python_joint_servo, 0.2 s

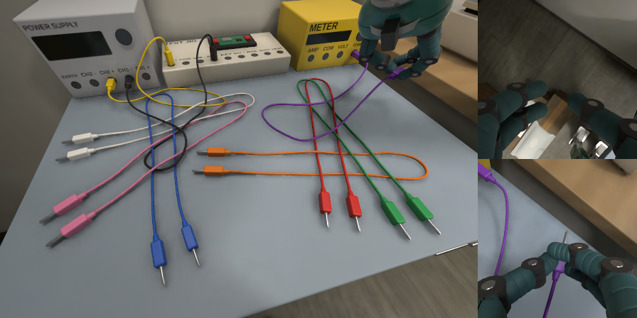R joints 77 61 -88 111 -123 104 27, 424 -358 78, 12 -65 -75, -76 -55 35, 0, tips 0 -8 144, 12 -1 143, -12 13 148. L joints 111 88 -104 108 -91 83 -19, 449 424 240, 14 31 -94, 53 -82 -20, 18, tips 0 18 146, 12 -18 147, -12 -17 147. Torso joints 487. Base. Head -15 52. Camera 181 -19 237, 59 -15 -79, -25 -97 0
right.servo_j([1.336, 1.071, -1.535, 1.942, -2.141, 1.811, 0.475])
right.gripper.move(0.000)
right.move_thumb(0.000, -0.008, 0.144)
right.move_index(0.012, -0.001, 0.143)
right.move_middle(-0.012, 0.013, 0.148)
left.servo_j([1.934, 1.529, -1.817, 1.878, -1.597, 1.443, -0.323])
left.gripper.move(0.018)
left.move_thumb(0.000, 0.018, 0.146)
left.move_index(0.012, -0.018, 0.147)
left.move_middle(-0.012, -0.017, 0.147)
torso.move(0.487)
base.move(0.000, 0.000, 0.000)
head.move(-0.254, 0.913)

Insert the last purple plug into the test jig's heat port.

right.servo_j([1.454, 1.088, -1.569, 1.962, -2.067, 1.817, 0.178])
right.move_thumb(0.000, 0.003, 0.139)
right.move_index(0.012, -0.003, 0.141)
right.move_middle(-0.012, -0.005, 0.139)
left.servo_j([1.933, 1.529, -1.818, 1.877, -1.597, 1.442, -0.323])
head.move(-0.251, 0.912)
